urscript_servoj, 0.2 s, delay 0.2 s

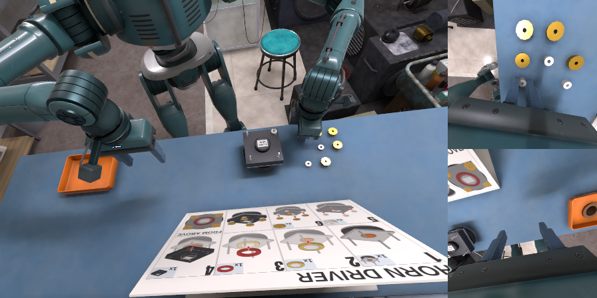R joints 103 47 -92 109 -79 95 -97, 426 -189 164, 0 -1 -100, -36 -93 1, 68. L joints 72 45 -79 97 77 -90 110, 477 215 15, 0 0 -100, 86 -51 -1, 15. Torso joints 379. Base. Camera 705 -56 587, -45 8 -89, 41 90 -13
servoj([1.8044, 0.8245, -1.6089, 1.9093, -1.3844, 1.6495, -1.6892]) # right
rq_move(98) # right
servoj([1.2592, 0.7861, -1.3726, 1.6942, 1.3525, -1.5775, 1.9186]) # left
rq_move(221) # left
set_torso([0.379])
set_base([0.000, 0.000, 0.0000])

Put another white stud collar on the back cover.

servoj([1.2806, 0.7859, -1.3586, 1.7018, 1.3708, -1.6062, 1.9149]) # left
rq_move(235) # left
